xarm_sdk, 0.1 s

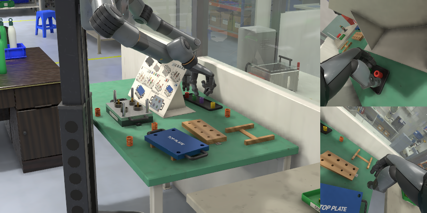R 462 -221 252, 0 0 -100, 92 40 1, 24, tips 17 26 124, 25 67 124, 6 67 124, -13 40 66. L 389 469 65, 0 0 -100, -4 100 0, 44, tips 17 -17 123, 26 -77 124, 6 -78 125, -13 -40 67. Base. Camera 419 -2049 828, -6 94 -33, 100 7 -1
right.set_servo_cartesian([462.1, -220.9, 252.3, 179.7, -0.1, 113.3])
right.set_gripper_position(217)
right.move_thumb(17.1, 26.1, 123.6)
right.move_index(25.4, 67.5, 124.5)
right.move_middle(5.6, 66.7, 124.1)
right.move_ring(-13.1, 40.4, 66.4)
left.set_servo_cartesian([389.4, 468.5, 64.7, -179.9, -0.3, -177.6])
left.set_gripper_position(389)
left.move_thumb(16.8, -16.6, 123.2)
left.move_index(26.3, -76.6, 124.1)
left.move_middle(5.6, -77.6, 124.6)
left.move_ring(-13.1, -40.2, 67.1)
base.move(0.0, 0.0, 0.0)

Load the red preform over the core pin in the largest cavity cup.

right.set_servo_cartesian([462.3, -220.7, 252.3, 179.7, -0.1, 113.3])
right.move_thumb(17.2, 25.9, 123.5)
right.move_index(25.8, 67.5, 124.5)
right.move_middle(5.6, 66.6, 123.8)
right.move_ring(-13.3, 40.4, 66.5)
left.set_servo_cartesian([390.5, 467.6, 61.5, -179.9, -0.3, -177.5])
left.set_gripper_position(358)
left.move_thumb(16.8, -19.6, 124.2)
left.move_index(26.3, -74.6, 125.1)
left.move_middle(5.6, -74.6, 124.6)
left.move_ring(-13.1, -40.2, 67.2)
